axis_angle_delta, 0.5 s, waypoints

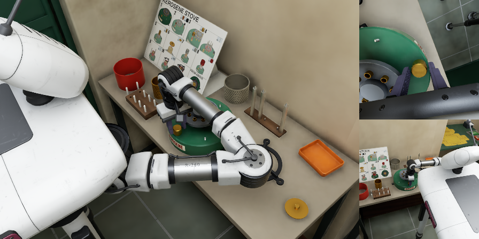R 527 143 894, 0 0 -100, -99 14 0, 39. Base. Camera 152 -546 1773, 34 59 -73, 82 -56 -8

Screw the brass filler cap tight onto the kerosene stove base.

position: 0.0 0.0 0.0; gripper: 2.2
base: 0.0 0.0 0.0
